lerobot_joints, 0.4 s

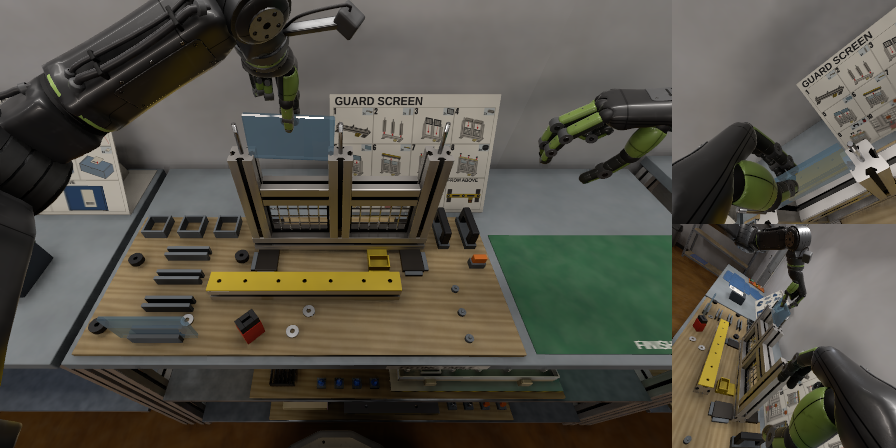R joints 82 76 -65 86 135 -76 -60, 464 -341 343, 12 32 -94, 33 88 34, 53, tips 15 13 124, 23 81 125, 6 80 125, -10 40 66, -21 39 60. L joints 93 23 -69 90 57 -97 61, 571 77 352, 1 2 -100, -100 -6 -1, 3, tips 16 -37 125, 25 -54 127, 7 -56 125, -10 -43 56, -22 -42 51. Torso joints 459. Base. Head 0 49. Camera 102 -2 625, 66 0 -75, 0 -100 0
{"right_j1.pos": 81.6, "right_j2.pos": 75.8, "right_j3.pos": -65.2, "right_j4.pos": 85.5, "right_j5.pos": 135.4, "right_j6.pos": -76.0, "right_j7.pos": -59.7, "right_grip.pos": 55, "right_thumb_x.pos": 14.9, "right_thumb_y.pos": 12.6, "right_thumb_z.pos": 124.3, "right_index_x.pos": 23.4, "right_index_y.pos": 80.9, "right_index_z.pos": 125.4, "right_middle_x.pos": 5.9, "right_middle_y.pos": 80.5, "right_middle_z.pos": 125.4, "right_ring_x.pos": -9.8, "right_ring_y.pos": 40.1, "right_ring_z.pos": 66.1, "right_little_x.pos": -21.5, "right_little_y.pos": 39.5, "right_little_z.pos": 59.6, "left_j1.pos": 92.8, "left_j2.pos": 23.3, "left_j3.pos": -69.3, "left_j4.pos": 89.8, "left_j5.pos": 56.7, "left_j6.pos": -96.8, "left_j7.pos": 61.1, "left_grip.pos": 3, "left_thumb_x.pos": 15.7, "left_thumb_y.pos": -36.8, "left_thumb_z.pos": 125.1, "left_index_x.pos": 24.8, "left_index_y.pos": -54.3, "left_index_z.pos": 126.6, "left_middle_x.pos": 6.8, "left_middle_y.pos": -55.7, "left_middle_z.pos": 125.5, "left_ring_x.pos": -10.0, "left_ring_y.pos": -42.9, "left_ring_z.pos": 55.6, "left_little_x.pos": -22.0, "left_little_y.pos": -41.9, "left_little_z.pos": 50.7, "t1.pos": 458.9, "forward.pos": 0.0, "left.pos": 0.0, "turn_left.pos": 0.0, "pan.pos": 0.0, "tilt.pos": 48.7}

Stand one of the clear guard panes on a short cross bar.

{"right_j1.pos": 81.6, "right_j2.pos": 75.8, "right_j3.pos": -65.2, "right_j4.pos": 85.6, "right_j5.pos": 135.4, "right_j6.pos": -76.0, "right_j7.pos": -59.7, "right_grip.pos": 56, "right_thumb_x.pos": 14.7, "right_thumb_y.pos": 12.7, "right_thumb_z.pos": 124.3, "right_index_x.pos": 23.4, "right_index_y.pos": 81.1, "right_index_z.pos": 125.4, "right_middle_x.pos": 5.9, "right_middle_y.pos": 80.3, "right_middle_z.pos": 124.9, "right_ring_x.pos": -9.8, "right_ring_y.pos": 40.2, "right_ring_z.pos": 66.3, "right_little_x.pos": -21.1, "right_little_y.pos": 39.5, "right_little_z.pos": 59.0, "left_j1.pos": 86.9, "left_j2.pos": 25.8, "left_j3.pos": -70.3, "left_j4.pos": 93.5, "left_j5.pos": 53.5, "left_j6.pos": -92.9, "left_j7.pos": 63.7, "left_grip.pos": 0, "left_thumb_x.pos": 17.7, "left_thumb_y.pos": -51.8, "left_thumb_z.pos": 119.1, "left_index_x.pos": 22.3, "left_index_y.pos": -45.8, "left_index_z.pos": 123.5, "left_middle_x.pos": 6.1, "left_middle_y.pos": -49.4, "left_middle_z.pos": 122.5, "left_ring_x.pos": -10.1, "left_ring_y.pos": -43.1, "left_ring_z.pos": 55.3, "left_little_x.pos": -21.6, "left_little_y.pos": -41.9, "left_little_z.pos": 50.8, "t1.pos": 458.8, "forward.pos": 0.2, "left.pos": 0.1, "turn_left.pos": 0.0, "pan.pos": 0.0, "tilt.pos": 48.6}
